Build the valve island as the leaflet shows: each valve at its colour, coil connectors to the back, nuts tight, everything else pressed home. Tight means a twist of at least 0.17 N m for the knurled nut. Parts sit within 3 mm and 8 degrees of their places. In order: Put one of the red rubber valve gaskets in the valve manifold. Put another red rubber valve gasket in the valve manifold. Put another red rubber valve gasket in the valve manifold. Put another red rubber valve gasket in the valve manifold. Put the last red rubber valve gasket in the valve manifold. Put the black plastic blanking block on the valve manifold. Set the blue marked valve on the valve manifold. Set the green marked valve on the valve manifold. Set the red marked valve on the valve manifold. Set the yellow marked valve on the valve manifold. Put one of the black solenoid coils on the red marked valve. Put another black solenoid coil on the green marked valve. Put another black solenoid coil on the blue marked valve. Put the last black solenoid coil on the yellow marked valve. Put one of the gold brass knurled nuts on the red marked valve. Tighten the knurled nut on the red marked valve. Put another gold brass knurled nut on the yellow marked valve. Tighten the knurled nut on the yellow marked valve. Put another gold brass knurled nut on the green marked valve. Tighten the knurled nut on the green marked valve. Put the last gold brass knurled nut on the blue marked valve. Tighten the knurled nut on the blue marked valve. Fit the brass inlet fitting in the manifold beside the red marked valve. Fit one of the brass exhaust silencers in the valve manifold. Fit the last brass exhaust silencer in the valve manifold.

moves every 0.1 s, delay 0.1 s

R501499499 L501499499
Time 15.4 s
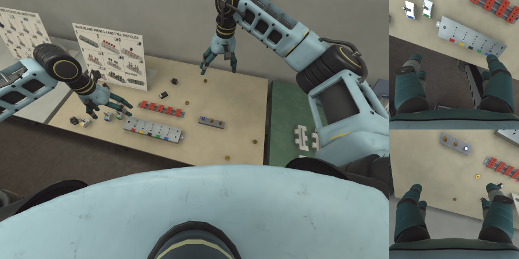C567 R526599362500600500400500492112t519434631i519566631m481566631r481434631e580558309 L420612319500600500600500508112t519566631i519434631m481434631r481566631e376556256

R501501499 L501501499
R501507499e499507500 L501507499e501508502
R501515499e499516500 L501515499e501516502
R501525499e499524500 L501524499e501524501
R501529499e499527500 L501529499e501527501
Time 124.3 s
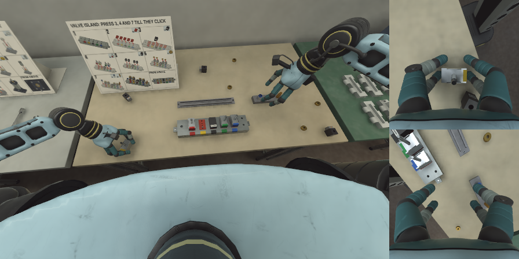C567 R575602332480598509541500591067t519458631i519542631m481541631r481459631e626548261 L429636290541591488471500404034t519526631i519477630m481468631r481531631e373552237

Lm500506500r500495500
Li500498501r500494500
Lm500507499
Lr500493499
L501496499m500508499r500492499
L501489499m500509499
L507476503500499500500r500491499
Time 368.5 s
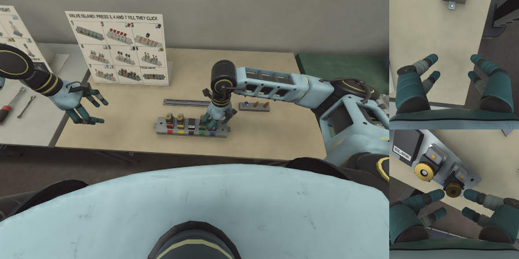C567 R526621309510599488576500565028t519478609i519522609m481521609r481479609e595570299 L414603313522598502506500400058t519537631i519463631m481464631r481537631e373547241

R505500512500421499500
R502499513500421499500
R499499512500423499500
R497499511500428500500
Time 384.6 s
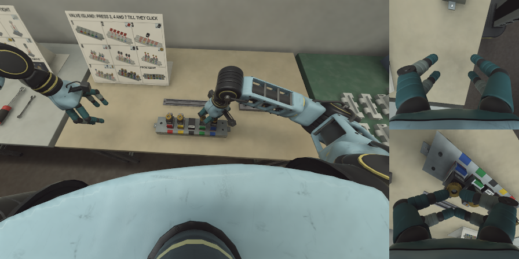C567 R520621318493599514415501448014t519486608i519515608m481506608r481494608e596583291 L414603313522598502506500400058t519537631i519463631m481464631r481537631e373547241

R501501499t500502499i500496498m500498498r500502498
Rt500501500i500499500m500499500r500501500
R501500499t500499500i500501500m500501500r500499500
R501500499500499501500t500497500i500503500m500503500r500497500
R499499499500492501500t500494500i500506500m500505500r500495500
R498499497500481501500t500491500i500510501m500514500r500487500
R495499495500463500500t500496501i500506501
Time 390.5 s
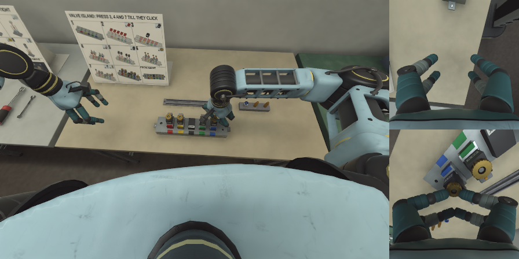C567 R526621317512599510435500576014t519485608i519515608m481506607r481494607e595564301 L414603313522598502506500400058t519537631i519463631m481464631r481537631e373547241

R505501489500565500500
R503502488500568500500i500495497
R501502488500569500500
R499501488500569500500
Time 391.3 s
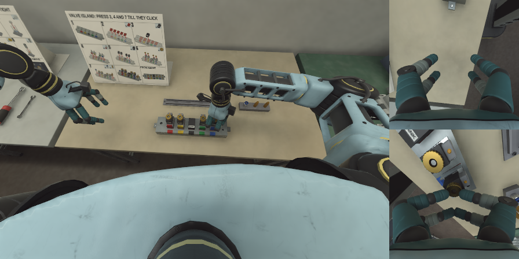C567 R526621310512599490563500578014t519485608i519515608m481506608r481494608e595570300 L414603313522598502506500400058t519537631i519463631m481464631r481537631e373547241

R490501494499569500500
R489501496499569500500
R489501499499569500500
R489501501500570500500
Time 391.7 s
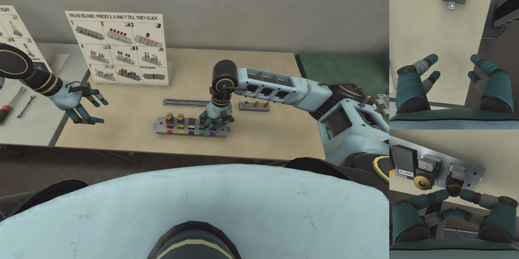C567 R523621308502599485599500515014t519485608i519515608m481506608r481494608e596573297 L414603313522598502506500400058t519537631i519463631m481464631r481537631e373547241

R489501503500570500500
R490501505500570500500
R492501507500570501500
R493501508500569501500
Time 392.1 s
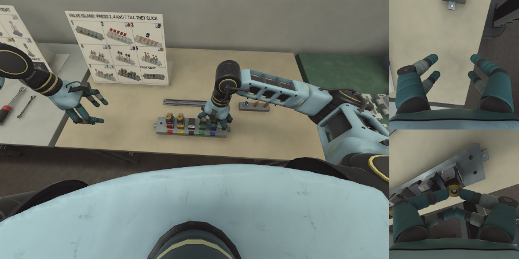C567 R519621309492599488582500443014t519485608i519515608m481506608r481494608e597576295 L414603313522598502506500400058t519537631i519463631m481464631r481537631e373547241

R495501509500569501500
R497501510500569501500
R499501511500570501500
R501501511500570501500
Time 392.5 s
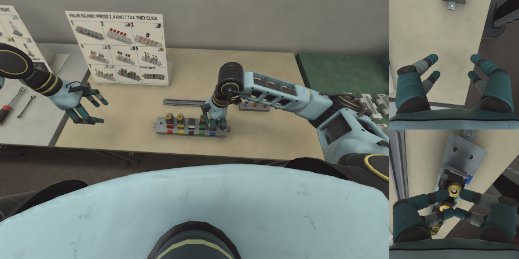C567 R517621312485599498513500401014t519485608i519515608m481506608r481494608e598579292 L414603313522598502506500400058t519537631i519463631m481464631r481537631e373547241

R503501511500569501500
R505501510500567501500
R506501508500563501500e495508497
R506501506501552500500
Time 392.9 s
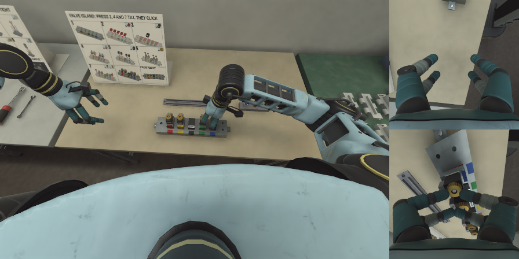C567 R518621316487599508451500413014t519485608i519515608m481506608r481494608e597582291 L414603313522598502506500400058t519537631i519463631m481464631r481537631e373547241

R505501504501538500500
R504501501500523500500
hold
hold
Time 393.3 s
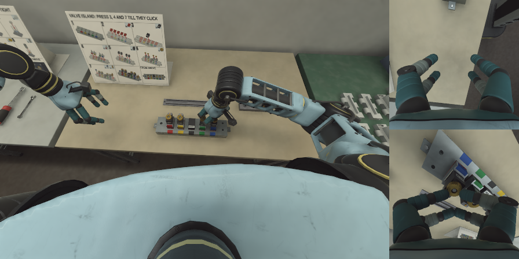C567 R519621318492599513417500445014t519485608i519515608m481506608r481494608e596584291 L414603313522598501506500400058t519537631i519463631m481464631r481537631e373547241

R501501499
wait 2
Rt500501499i500497499m500499499r500501499
R501500499t500500501i500500501m500501500r500501500
Rt500498500i500502500m500502500r500498500
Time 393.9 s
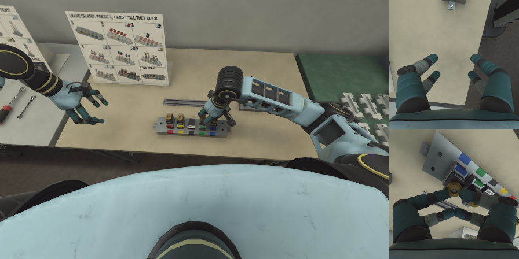C567 R519622318492599513414500448014t519485608i519515608m481507608r481494608e596584291 L414603313522598502506500400058t519537631i519463631m481464631r481537631e373547241

R501500499501499500500t500495500i500505500m500504500r500496500
R500500499501494500500t500491500i500509500m500513500r500486500
R499499498501488500500t500494501i500509501m500512501r500487501
R497498497500477500500t500498501i500503501m500510501r500489501
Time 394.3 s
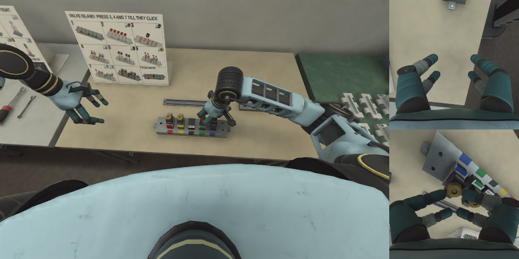C567 R519622318492599513417501444028t519478609i519522609m481516608r481484608e596584291 L414603313522598502506500400058t519537631i519463631m481464631r481537631e373547241

R496499495500468500500
R497500495500468500500i500498500
R498500495500473501500
R500499497500483501500m500501500
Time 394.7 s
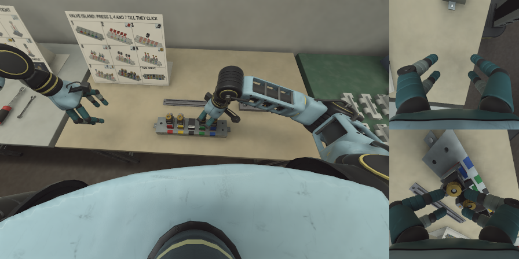C567 R518621317489599510436501423028t519479609i519522609m481521609r481479609e597582291 L414603313522598502506500400058t519537631i519463631m481464631r481537631e373547241

R500499498
R500499499500497500500
hold
R501500499
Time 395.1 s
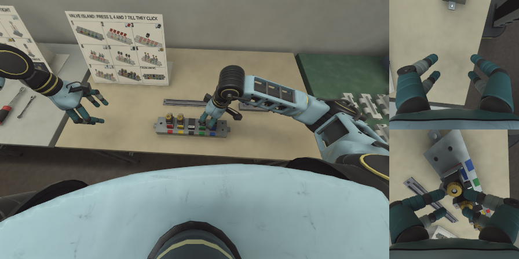C567 R518621316487599509445500416027t519479609i519522609m481521609r481479609e597582291 L414603313522598502506500400058t519537631i519463631m481464631r481537631e373547241

R501500499
Rt500505500i500495500m500495500r500505500
hold
Rt500505500i500495500m500495500r500505500
Rt500505500i500495500m500495500r500505500
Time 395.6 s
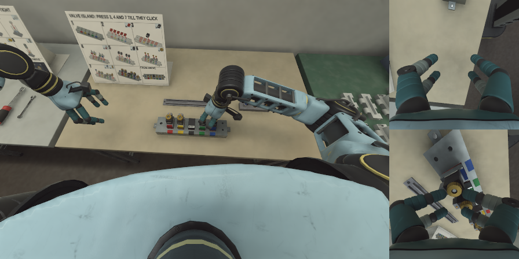C567 R518621316487599509445500417019t519483609i519518609m481518609r481482609e597582291 L414603313522598502506500400058t519537631i519463631m481464631r481537631e373547241

Rt500505500i500495500m500495500r500505500
Rt500503500i500495500m500495500r500505500
Rt500499500i500501500m500495500r500505500
Rm500495500r500505500
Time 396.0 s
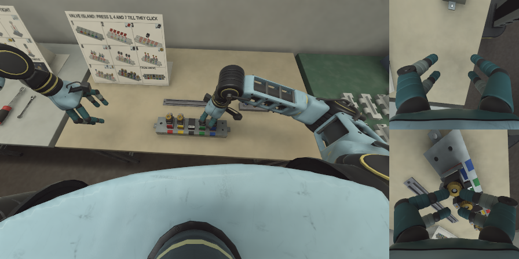C567 R518621316487599509445500417014t519486610i519515610m481513609r481488609e597582291 L414603313522598502506500400058t519537631i519463631m481464631r481537631e373547241

Rm500495500r500505500
Rm500495500r500505500
Rm500495500r500505500
Rt500502499i500497499m500499499r500501499
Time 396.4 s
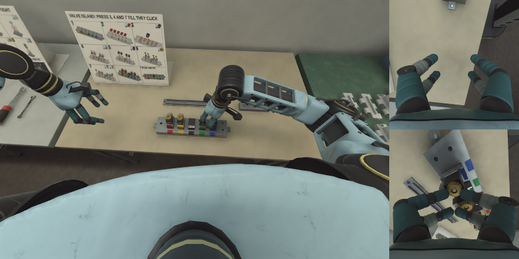C567 R518621316487599509445500417015t519485609i519516609m481507609r481493609e597582291 L414603313522598502506500400058t519537631i519463631m481464631r481537631e373547241

Rt500503498i500496497m500498497r500502497
Ri500497499m500499498r500501498
Ri500496498m500498498r500502498
R501501499t500503499
hold
R501502499
Ri500495498m500497498r500503498
Rt500504498
Ri500494497m500496498r500504498
Rm500496497r500504497
Rt500505497i500493496m500495497r500505497
Rt500506497i500491496m500494496r500506496
Rt500508495i500488493m500492493r500508493
R501503499m500491493r500509493
R501503500500503501500i500487492
R501503500500507501500t500509494i500487491m500491492r500509492
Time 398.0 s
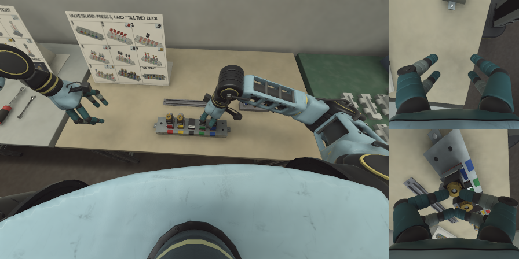C567 R518621316487599509445500417013t519486609i519515609m481505607r481495607e597582291 L414603313522598502506500400058t519537631i519463631m481464631r481537631e373547241

R502503501500514500500
R503503502500520500500
R504503502500525500500
R504503502501526501500
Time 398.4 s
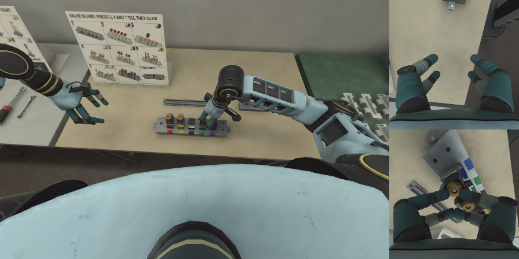C567 R518621317488599510436500423013t519486609i519515608m481505607r481495607e597582291 L414603313522598502506500400058t519537631i519463631m481464631r481537631e373547241

R504503502501523501500
R503503501501517501500
R502503500500511500500
hold
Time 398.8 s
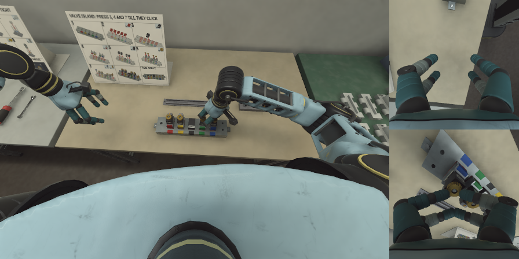C567 R519621318491599513419500442013t519486609i519515608m481505607r481495607e596584291 L414603313522598502506500400058t519537631i519463631m481464631r481537631e373547241

hold
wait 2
R501502499t500505497i500493496m500495497r500505497
R501501499t500500499i500501500m500501500r500501500
Rt500498500i500502500m500502500r500498500
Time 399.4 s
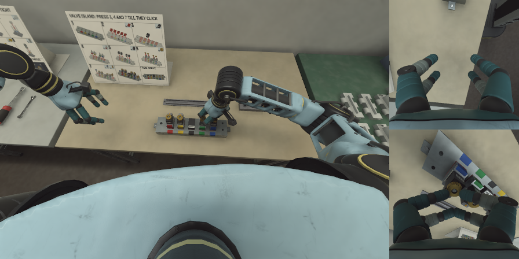C567 R519621318492599513417501444014t519486609i519515608m481506607r481495607e596584291 L414603313522598502506500400058t519537631i519463631m481464631r481537631e373547241

Rt500495500i500505500m500504499r500496499
R501500499t500492501i500508501m500511500r500488500
Rt500493501i500508501m500511501r500488501
Rt500498500i500502500
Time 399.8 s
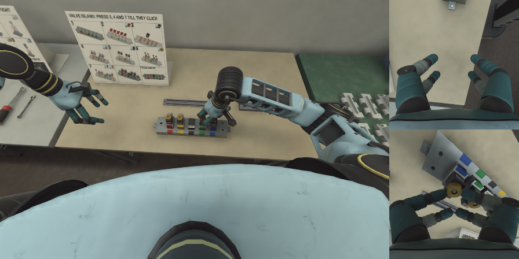C567 R519622318492599513417500445025t519480609i519521608m481513607r481488608e596584290 L414603313522598502506500400058t519537631i519463631m481464631r481537631e373547241

Rt500501500i500498500m500505501r500495501
R501497499r500497501
R501486499
R501474499
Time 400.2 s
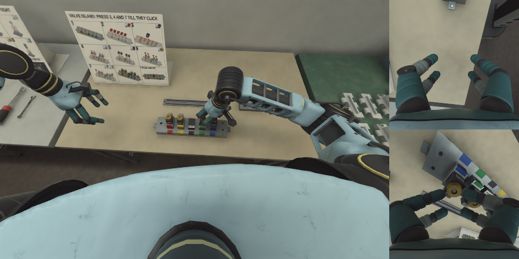C567 R519621317492599513417500445025t519480609i519520609m481519609r481481609e596584290 L414603313522598502506500400058t519537631i519463631m481464631r481537631e373547241

R500468499
R500470499e497485513
R501479499
R501488499
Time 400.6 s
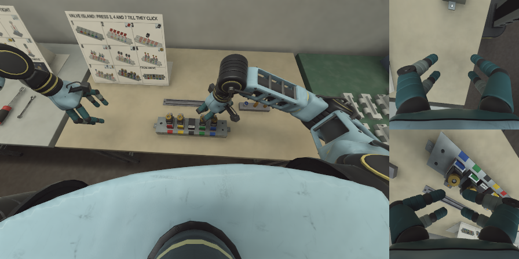C567 R519612317492599513417500445024t519480609i519520609m481519609r481480609e595581293 L414603313522598502506500400058t519537631i519463631m481464631r481537631e373547241

hold
hold
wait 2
Rt500499503i500502503m500502503r500498503
Rt500489513i500511513m500512513r500489513
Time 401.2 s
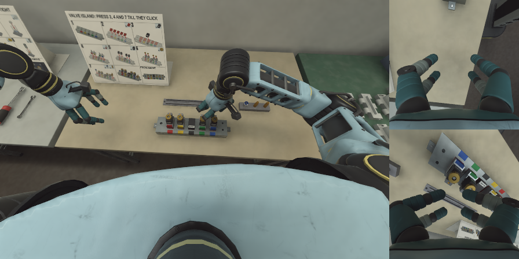C567 R519610318492599513417500445025t519479610i519520609m481520609r481480610e595579295 L414603313522598502506500400058t519537631i519463631m481464631r481537631e373547241

Rt500474521i500528522m500529522r500472521
Rt500464519i500539520m500539520r500461519
Rt500466509i500535511m500535511r500465511
Ri500520503m500520503r500480503
